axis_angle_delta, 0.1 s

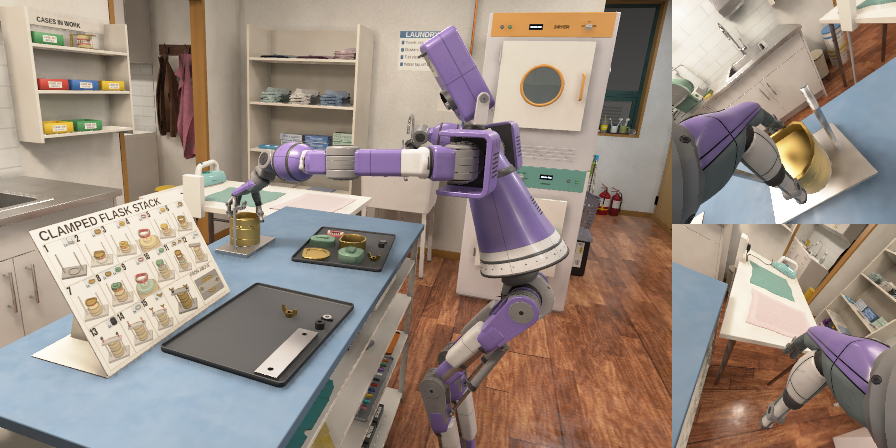R 507 -482 168, 1 2 -100, 95 -30 1, 96, tips 15 -9 124, 24 103 125, 6 103 125, -10 40 66. L 726 274 109, 0 0 -100, -99 -16 0, 96, tips 16 8 124, 24 -104 125, 6 -102 125, -10 -40 64. Base. Camera -267 1465 536, 46 -84 -28, -87 -49 4

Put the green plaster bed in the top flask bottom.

right position: 0.0 0.0 0.0; thumb: 0.0 0.0 0.0; index: 0.0 0.0 0.0; middle: 0.0 0.0 0.0; ring: 0.0 0.0 0.0
left position: -0.1 -0.1 0.9; thumb: 0.0 0.0 0.0; index: 0.0 0.1 0.0; middle: 0.0 0.0 0.0; ring: 0.0 0.0 0.1
base: 0.0 0.0 0.0
